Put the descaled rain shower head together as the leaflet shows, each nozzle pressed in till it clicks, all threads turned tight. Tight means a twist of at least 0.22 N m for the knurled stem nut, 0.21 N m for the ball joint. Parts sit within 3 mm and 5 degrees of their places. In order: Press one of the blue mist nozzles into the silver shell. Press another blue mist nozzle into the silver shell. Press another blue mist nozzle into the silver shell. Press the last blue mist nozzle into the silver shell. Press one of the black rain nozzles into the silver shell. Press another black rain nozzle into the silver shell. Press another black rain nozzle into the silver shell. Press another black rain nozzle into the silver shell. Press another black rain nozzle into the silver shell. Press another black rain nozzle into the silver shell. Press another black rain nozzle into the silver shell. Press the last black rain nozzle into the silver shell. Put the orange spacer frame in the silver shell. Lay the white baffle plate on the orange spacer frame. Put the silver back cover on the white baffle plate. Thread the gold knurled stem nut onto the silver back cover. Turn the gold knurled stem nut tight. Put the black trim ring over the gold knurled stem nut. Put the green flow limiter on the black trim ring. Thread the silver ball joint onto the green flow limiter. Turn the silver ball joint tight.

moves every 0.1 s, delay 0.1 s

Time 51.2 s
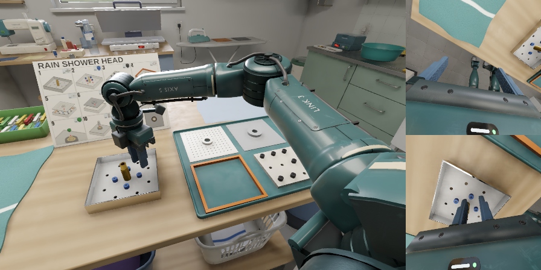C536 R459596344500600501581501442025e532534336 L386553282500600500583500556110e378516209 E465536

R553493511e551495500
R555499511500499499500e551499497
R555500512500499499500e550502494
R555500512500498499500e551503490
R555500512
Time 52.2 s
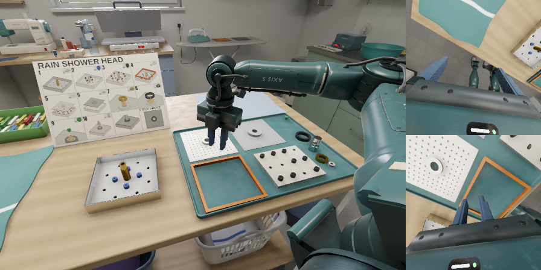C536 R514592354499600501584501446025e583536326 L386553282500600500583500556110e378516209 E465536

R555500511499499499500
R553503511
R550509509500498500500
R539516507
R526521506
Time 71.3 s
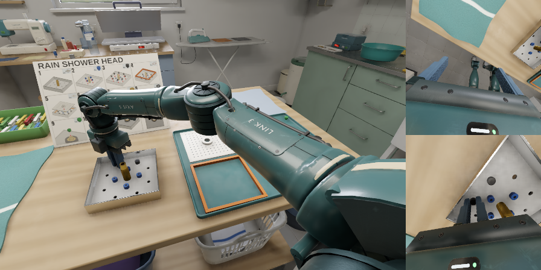C536 R435609355501600501590500456013e503545326 L386553282500600500583500556110e378516209 E465536

hold
R500497500
hold
R500496500
hold
R500498500
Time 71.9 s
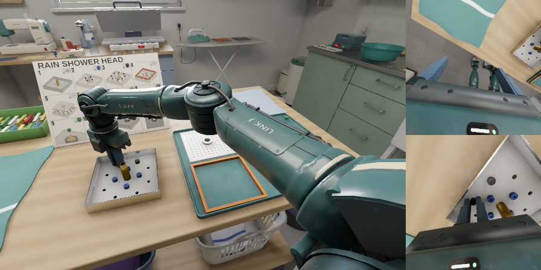C536 R435609355501600501590500456013e503545326 L386553282500600500583500556110e378516209 E465536

hold
hold
R500499500500500500510
R500499500500500500509
hold
hold
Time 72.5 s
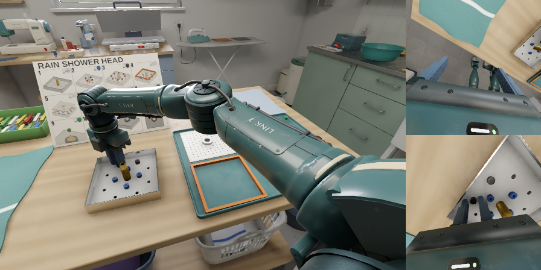C536 R435608355500600501590500456022e503544326 L386553282500600500583500556110e378516209 E465536

R500495500
R500485500
R505473501500500500504
R514463501
R528464503
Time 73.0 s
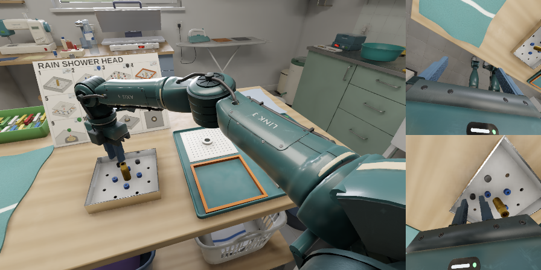C536 R437601355500600501590500456026e504541327 L386553282500600500583500556110e378516209 E465536

R542474505500501500500
R551487506
R555495505500501500500
R556499505500501500500
R557500506500502499500e554496506
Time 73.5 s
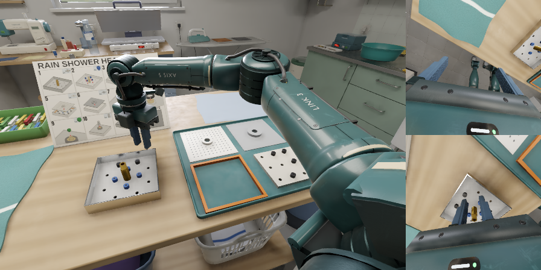C536 R460591356500600502589501455026e528533335 L386553282500600500583500556110e378516209 E465536

R558500506e553497502
R558500505499501499500e554499498
R558501505499501500500e555501494
R557500506
R557500506500501499500
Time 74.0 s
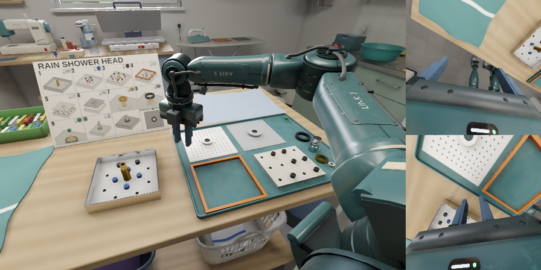C536 R490592358500600501588501453026e557533335 L386553282500600500583500556110e378516209 E465536

R556500506500502499500
R557500505
R558500505
R557499505500501499500
R557499505
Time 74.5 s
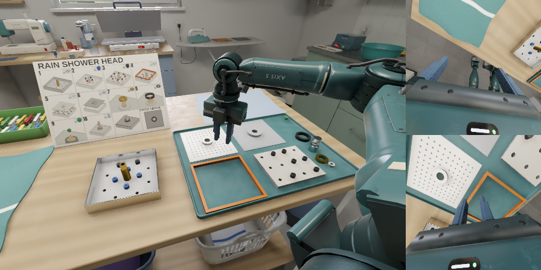C536 R519592361500600501587501451026e582536327 L386553282500600500583500556110e378516209 E465536

R557499505500501500500
R558500505499502500500
R555503505
R551508505500501499500
R542515504500501499500
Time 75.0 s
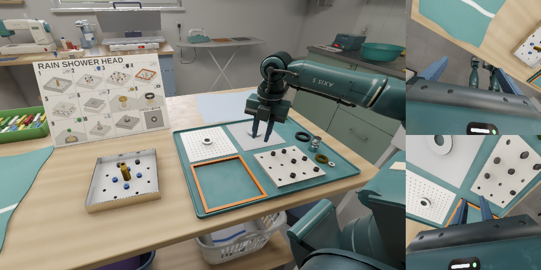C536 R548592363500600500586500449026e600542313 L386553282500600500583500556110e378516209 E465536

R529521502
R516522501
R507517501
R502510500
R500504500
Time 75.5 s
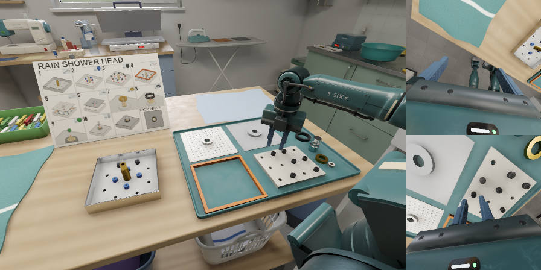C536 R559601363500600500586500449026e606545306 L386553282500600500583500556110e378516209 E465536

hold
hold
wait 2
R500506500
R501512501
R502515501
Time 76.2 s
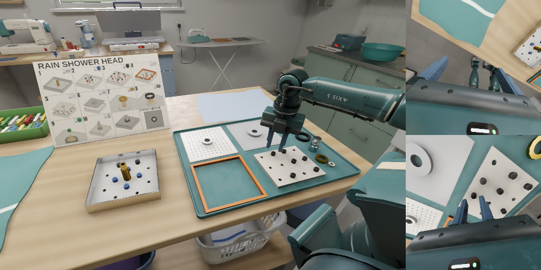C536 R559603363500600500586500449026e606545306 L386553282500600500583500556110e378516209 E465536

R501515501
R500511500
R500508500
hold
hold
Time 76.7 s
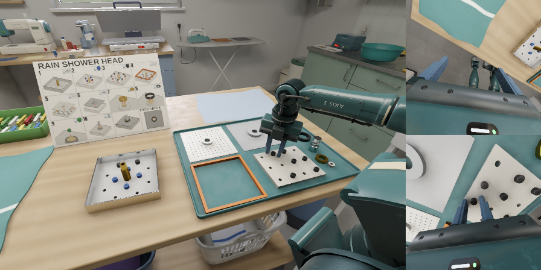C536 R559609364500600500586500449026e606545307 L386553282500600500583500556110e378516209 E465536

hold
R500500500500500500474
hold
hold
hold
hold
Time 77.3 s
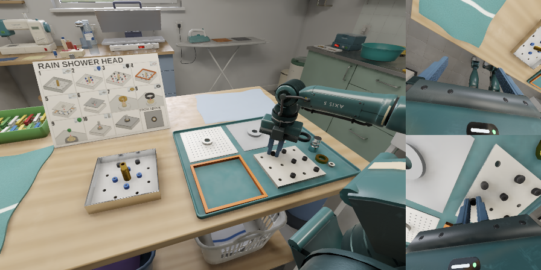C536 R559609364500600500586500449014e606545307 L386553282500600500583500556110e378516209 E465536

hold
R500494500
R500485500
R497472499
R491460498
R479459496
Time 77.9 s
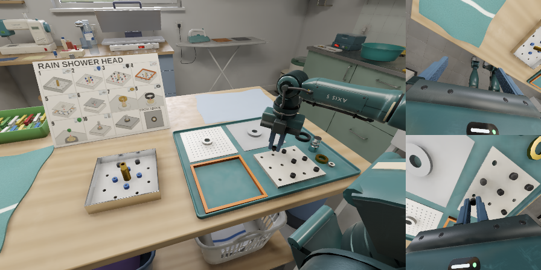C536 R558601363500600500586500449013e606545306 L386553282500600500583500556110e378516209 E465536

R463467494500501500500
R451481493e479488523 Le500500499
R445492492500501500500
R443498491
R443501490500501500500
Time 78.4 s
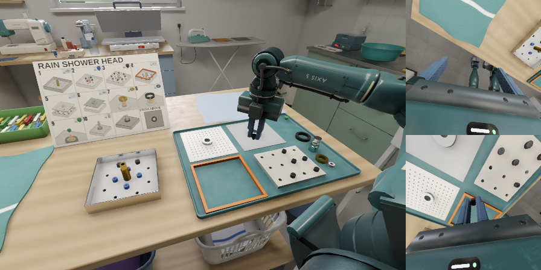C536 R537589360501600501585500448013e598540316 L386553282500600500583500556110e378516209 E465536

R443501491500501501500
R443501491500501501500
R443501491500501501500e458487522
R443500491e455488520
R443500491500501501500e454490517
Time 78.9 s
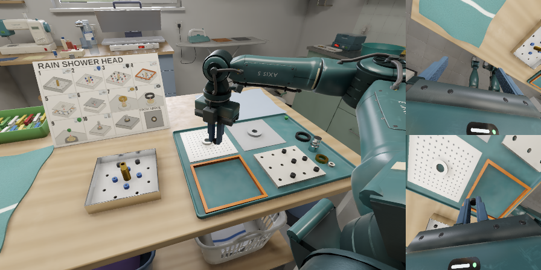C536 R507589356501600501584500446013e578535329 L386553282500600500583500556110e378516209 E465536

R444500490
R444500491500501500500
R443500491500501500500
R443501490500501501500
R443501490500501501500
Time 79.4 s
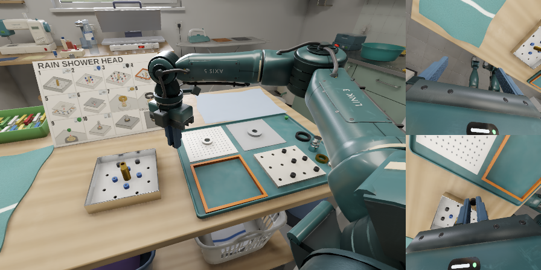C536 R478589352501600500583499444013e552531336 L386553282500600500583500556110e378516209 E465536

R444500491
R444500490500501500500
R444501490
R444502491501501501500
R447507492501502501500
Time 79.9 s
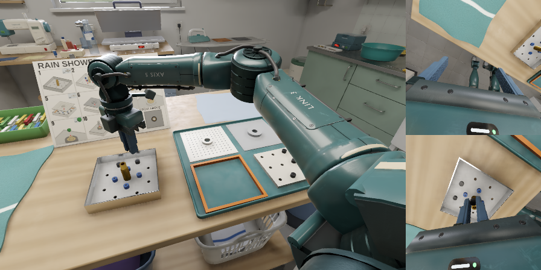C536 R449589348501600500582499443013e524532334 L386553282500600500583500556110e378516209 E465536

R453516493
R464525494
R478529497
R491526500
R497519500
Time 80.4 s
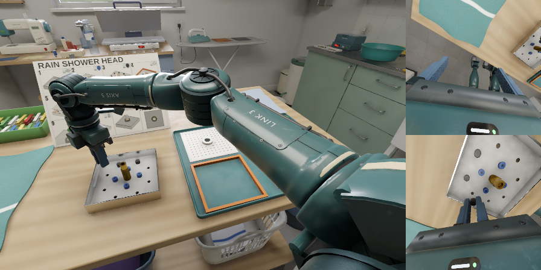C536 R430599345501600501581500442013e501538324 L386553282500600500583500556110e378516209 E465536

R499510501
R500504500
hold
hold
hold
hold
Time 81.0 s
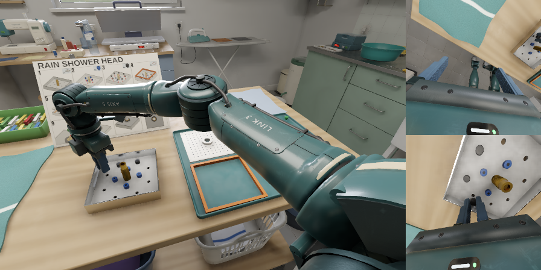C536 R429603345500600502581501442013e500541324 L386553282500600500583500556110e378516209 E465536

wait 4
R500506501
R500512501
R500514500
R500512500
R500510500
R500510500
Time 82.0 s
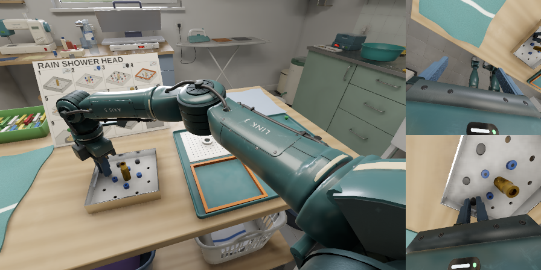C536 R429608345500600502581501442013e500544324 L386553282500600500583500556110e378516209 E465536

R501512500
R501514500
hold
R501508500
R500504500499500499500
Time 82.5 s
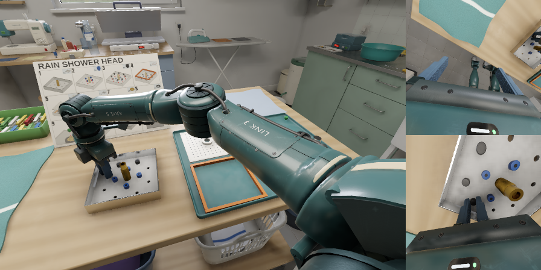C536 R429610346500600502581501442013e500545324 L386553282500600500583500556110e378516210 E465536

R500499500
R500498500
hold
hold
R500498500500500500510
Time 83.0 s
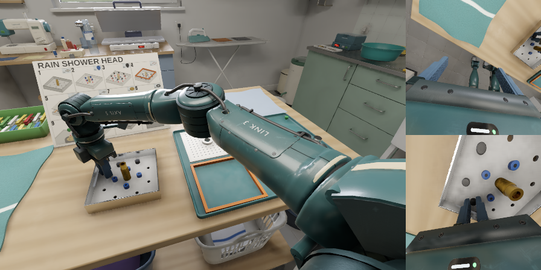C536 R429610345501600501581500442013e500545324 L386553282500600500583500556110e378516209 E465536

R500498500500500500509
hold
hold
R500495500
R500485500
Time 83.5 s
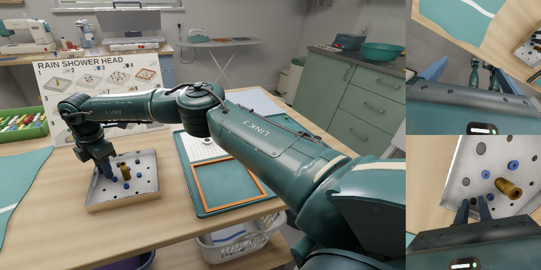C536 R429609345501600501581500442022e500545324 L386553282500600500583500556110e378516209 E465536

R505472500500500500503
R514462500e517473509
R527463500e532474516
R542473500500499500500e547478521
R553486500
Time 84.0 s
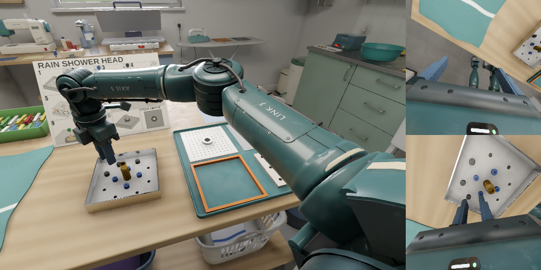C536 R437594345500600501581501442025e507536328 L386553282500600500583500556110e379516209 E465536

R557495500500499500500
R557499500
R558500499500499499500
R558500499
R558500499500499499500
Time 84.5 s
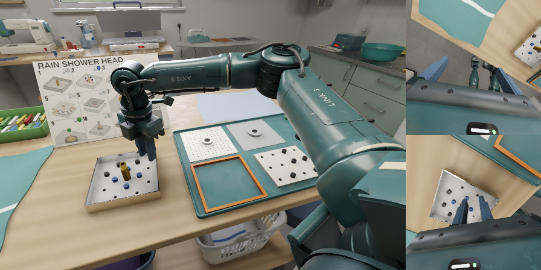C536 R466592344500600502582501443025e537531336 L386553282500600500583500556110e378516209 E465536

R558501500
R558501500499499500500
R559500500
R559500499500499499500e555505483
R558500499e553506479
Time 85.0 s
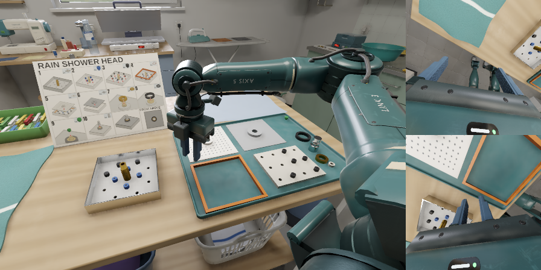C536 R496592343499600501583501444025e567533333 L386553282500600500583500556110e378516209 E465536

R558500499500498499500e551510475
R559500499e551513470
R559500499499499499500
R559500499
R559500499500499499500
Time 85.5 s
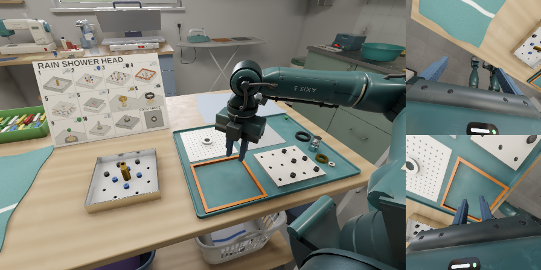C536 R526591341500600501585501447025e594538319 L386553282500600500583500556110e378516209 E465536

R559500499500499499500
R559500499
R557503499499499499500
R553508499
R544515499500499499500e514515467
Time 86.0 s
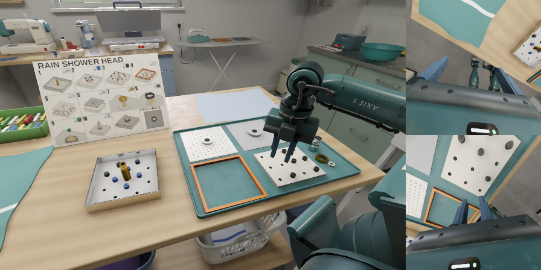C536 R555592340500600500586500448025e612548297 L386553282500600500583500556110e378516209 E465536

R531521499
R516522500
R507517500
R502510500
hold
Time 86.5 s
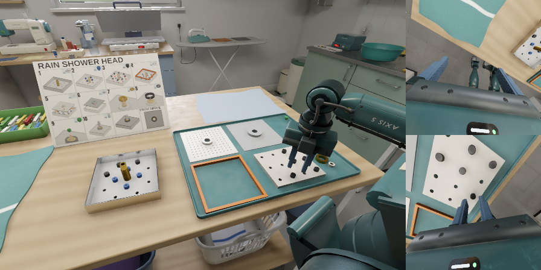C536 R566602340500600500586500449025e617553285 L386553282500600500583500556110e378516209 E465536

R500501500
hold
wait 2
R499509500
R498517500
R498518500
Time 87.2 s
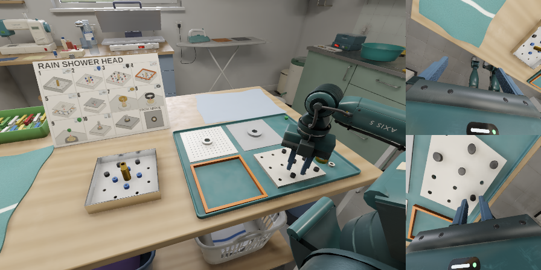C536 R566605340500600500586500449025e617553285 L386553282500600500583500556110e378516209 E465536

R499513500
R500508500
hold
R500500500
R500499500500500500475
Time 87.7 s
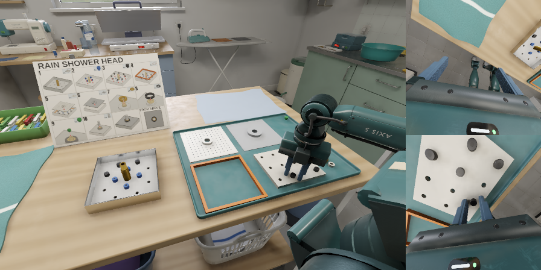C536 R566610340500600500586500449025e617552286 L386553282500600500583500556110e378516209 E465536

hold
hold
hold
R499499500
R499490500
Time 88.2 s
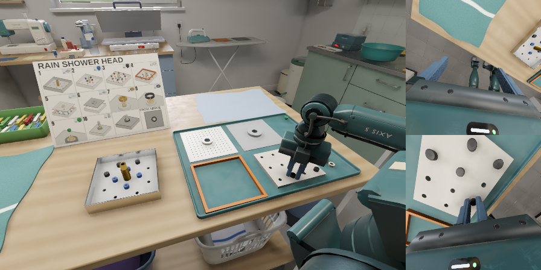C536 R566609340500600500586500449013e617552286 L386553282500600500583500556110e378516209 E465536

R499478499e499503501
R494465499e499503504
R486457499e495499514
R470462498
R455474497499501500500
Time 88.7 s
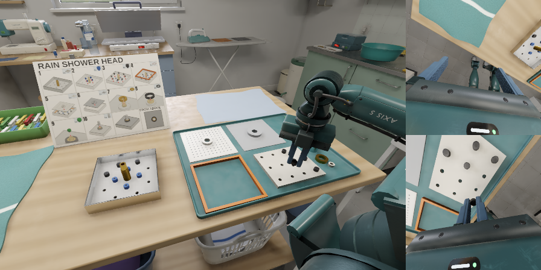C536 R562594339500600501586500449013e616552288 L386553282500600500583500556110e378516209 E465536

R445487496
R442496496500501501500
R442500496
R441501496500501501500
R441501496e459480540
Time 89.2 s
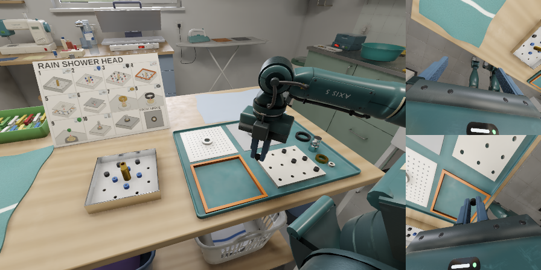C536 R534589338501600500585500447013e604543309 L386553282500600500583500556110e378516209 E465536

R441501496500501501500e454478537
R441501496e453481533
R441501495500501501500
R442501495500502501500
R441500496
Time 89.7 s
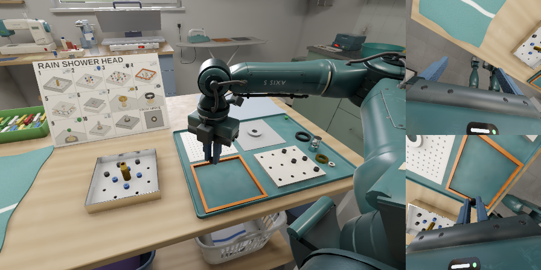C536 R504589336501600500584499445013e580534328 L386553282500600500583500556110e378516209 E465536

R442500495
R442500495500501501500e443490511
R442501495e443493507
R442500496e443496503
R442501496500501500500
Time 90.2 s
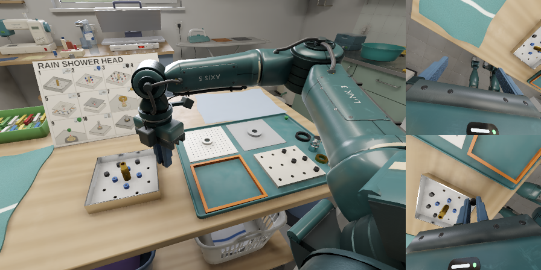C536 R474589334501600501583500444013e550529336 L386553282500600500583500556110e378516209 E465536

R443500496
R443501496500501501500
R444503496501501501500
R449512496501501501500
R455520497
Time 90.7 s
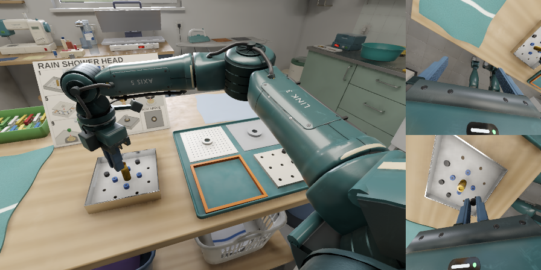C536 R444590332501600501581500442013e520530332 L386553282500600500583500556110e378516209 E465536

R469527499500501501500
R483529501
R494523502
R498516501
R500507501
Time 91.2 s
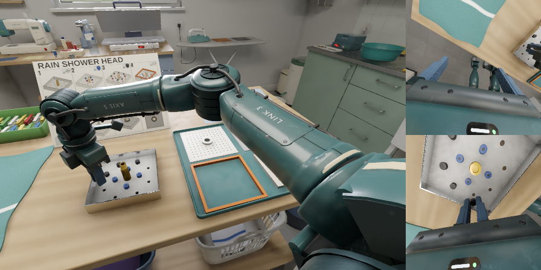C536 R432602332500600501581501441013e506538327 L386553282500600500583500556110e378516209 E465536

R501503500
hold
hold
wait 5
R500506500
R500511500
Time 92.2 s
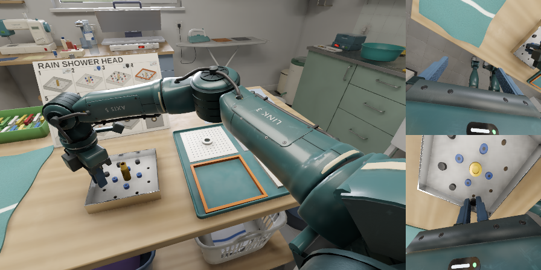C536 R433603332500600501581501441013e506539327 L386553282500600500583500556110e378516209 E465536

R500513499
R500512500
R500511500
R500510500
R500511500
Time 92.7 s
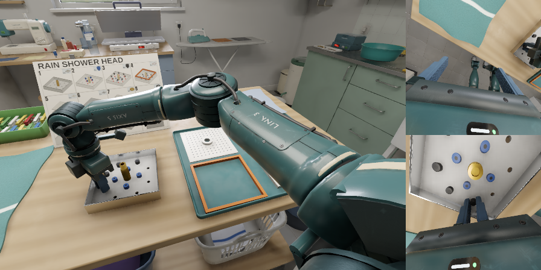C536 R433609332500600501581501441013e505541327 L386553282500600500583500556110e378516209 E465536

R501513500
hold
hold
R500502500500500499500
R499498500
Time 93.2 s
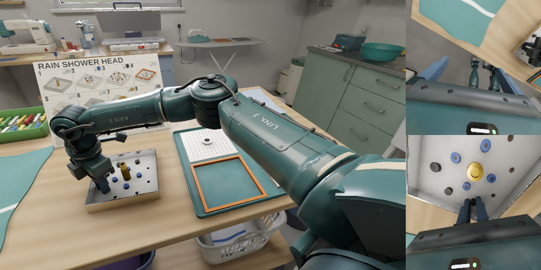C536 R433610332500600502581501441013e505542328 L386553282500600500583500556110e378516210 E465536

R499497500
hold
hold
R500497500500500500510
R500498500500500500509
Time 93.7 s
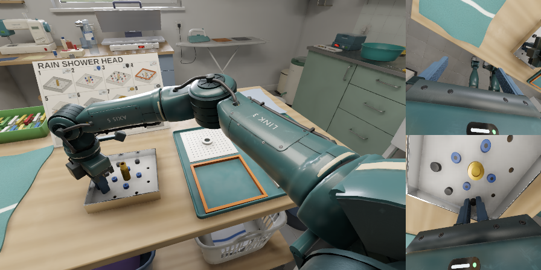C536 R433610332501600502581500441013e505542327 L386553282500600500583500556110e378516209 E465536

hold
hold
R500495500
R501485500
R506472502500500500503
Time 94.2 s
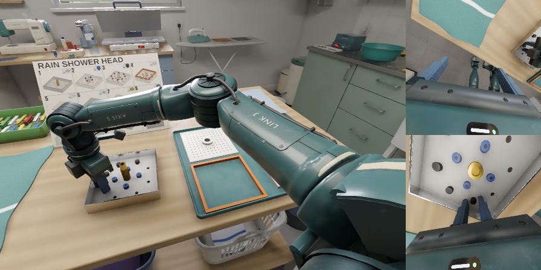C536 R433608332501600502581500441022e505541327 L386553282500600500583500556110e378516209 E465536

R515461504
R527463508500499500500e530476511
R542474512e542480515
R552488515500499500500
R556496517
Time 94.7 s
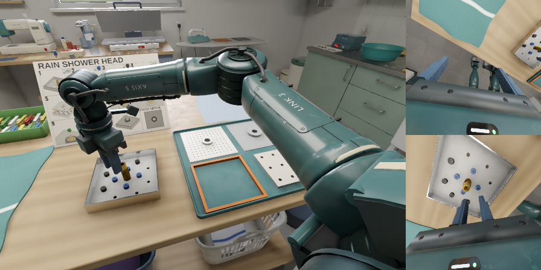C536 R446592335500600502581501442025e517532332 L386553282500600500583500556110e378516209 E465536

R556500516500499499500
R557500516500499499500
R557500516
R557500516499499500500
R557500516499498499500e554502494
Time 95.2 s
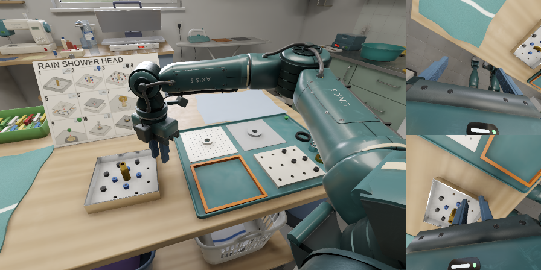C536 R476592343500600502582501443025e546531336 L386553282500600500583500556110e378516209 E465536

R556500516e553502490
R556500516500499499500e550504487
R557500516e550508484
R557499516500499499500e547508481
R557500515e543509479
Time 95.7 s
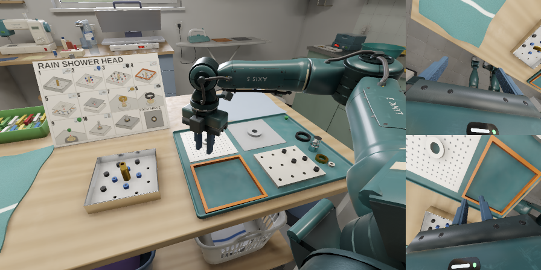C536 R505592350500600501584501445025e574534331 L386553282500600500583500556110e378516209 E465536

R556500515500499499500e541511477
R557499516500499500500e538511475
R558500516
R557500516500499499500
R557499515500499499500
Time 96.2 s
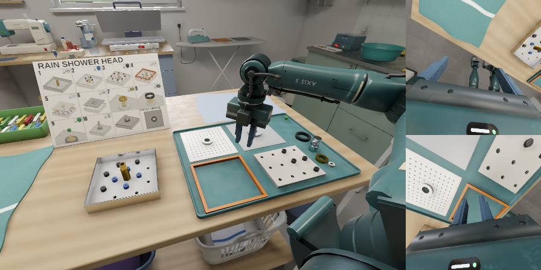C536 R534592358500600500585501447025e595539318 L386553282500600500583500556110e378516209 E465536

R556499515
R556502515500499500500
R552507514
R543515511500499499500
R529522508
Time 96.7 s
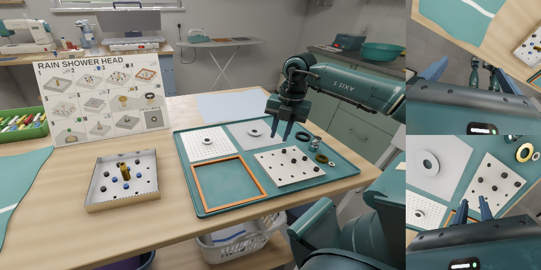C536 R563594365499600500586501448025e606545306 L386553282500600500583500556110e378516209 E465536

R516522505
R507518502
R502511501
hold
hold
